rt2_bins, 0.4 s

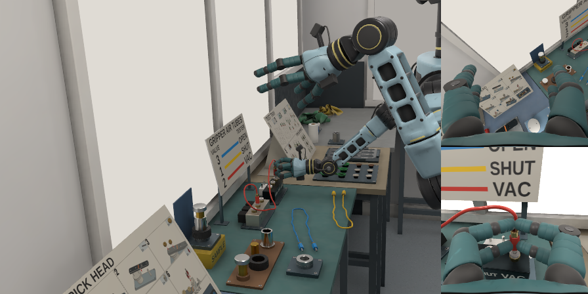R 640 -361 101, 99 12 -5, 12 -99 0, 0, tips 19 -6 109, 19 8 109, -19 10 108, -19 -10 108. L 394 439 559, 85 -21 -48, -43 -80 -41, 112, tips 19 66 131, 19 -66 131, -19 -66 131, -19 66 131. Base. Camera 147 1458 737, 35 -90 -27, -94 -34 -7

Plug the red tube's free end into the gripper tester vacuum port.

0 128 128 123 128 128 128 254 128 128 128 128 128 128 128 128 128 128 128 128 128 128 128 128 128 128 0 128 128 128 128 128 128 128 128 128 128 128 128 128 128 128
